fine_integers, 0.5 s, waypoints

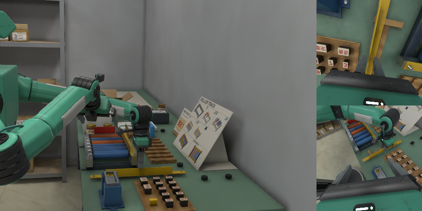R 463 -181 285, 25 71 -66, 94 -33 0, 110. L 639 -27 63, 0 0 -100, -1 100 0, 25. Base. Camera 380 -1532 600, 21 96 -19, 98 -21 3
46286,-18123,28462,-20344,-14396,-9287,11000,63886,-2714,6345,230,-31392,46,2458,0,0,0

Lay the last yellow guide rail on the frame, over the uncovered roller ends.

46281,-18120,28468,-20347,-14404,-9284,11000,63869,-2677,4283,225,-31406,53,2458,6,-5,-3
